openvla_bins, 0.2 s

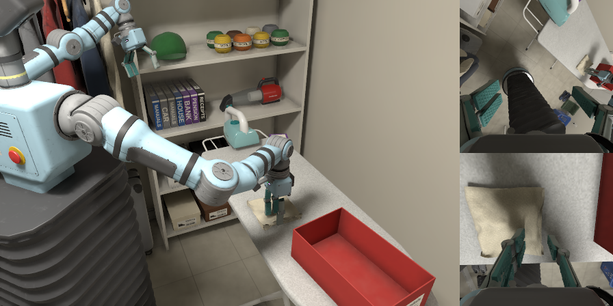R 139 185 1051, 3 86 50, 34 46 -82, 42. L -307 -294 1259, 31 90 30, 79 -7 -61, 120. Camera 1624, -3 -86 -52

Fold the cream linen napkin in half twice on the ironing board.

129 137 134 130 128 128 90 128 128 128 128 128 128 255
